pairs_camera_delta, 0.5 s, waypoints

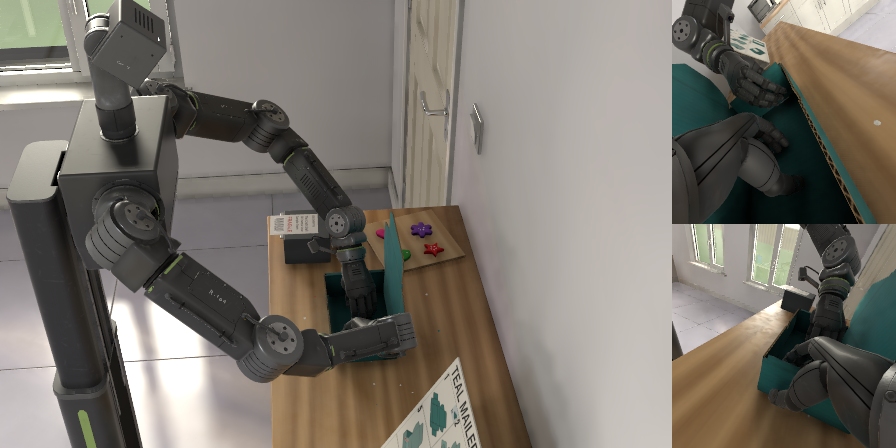R 22 264 1905, -42 71 57, -9 -66 75, 35, tips 13 26 104, 18 74 105, 3 73 105, -10 75 102, -23 72 92. L 37 193 2031, 1 80 60, -27 -58 77, 41, tips 13 -13 105, 17 -67 105, 4 -66 105, -11 -66 102, -23 -68 92. Base. Camera 1397, -2 -80 -60

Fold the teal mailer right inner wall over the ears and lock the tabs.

R: position x=+1 y=+2 z=+1 rotation rx=-0.1 ry=+0.0 rz=+0.2 grip=-33 thumb thumb_x=+4 thumb_y=+35 thumb_z=-18 index index_x=-1 index_y=-25 index_z=-4 middle middle_x=+0 middle_y=-16 middle_z=-3 ring ring_x=+0 ring_y=-8 ring_z=+0 little little_x=+0 little_y=-3 little_z=+0 | L: position x=-1 y=+10 z=+8 rotation rx=+0.2 ry=-0.4 rz=+0.4 grip=-15 thumb thumb_x=+1 thumb_y=-8 thumb_z=-1 index index_x=+0 index_y=+0 index_z=+0 middle middle_x=+0 middle_y=-4 middle_z=+2 ring ring_x=+0 ring_y=+0 ring_z=+1 little little_x=+0 little_y=-1 little_z=+0 | base forward=+0 left=+0 turn_left=+0.0
